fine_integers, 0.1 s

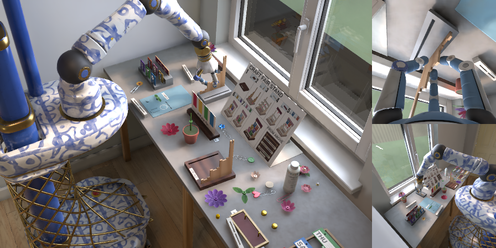R 660 104 67, 27 0 -96, 0 100 0, 26, tips 0 -21 147, 18 11 147, -18 10 147. Base. Camera -213 -1244 1320, 35 64 -69, 88 -48 0
66047,10423,6654,-41,28720,23,2642,0,-2146,14694,1822,1070,14675,-1844,1012,14689,0,0,0

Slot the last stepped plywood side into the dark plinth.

66047,10454,6662,-95,28723,30,2459,0,-1947,14692,1668,967,14677,-1700,961,14687,11,9,3
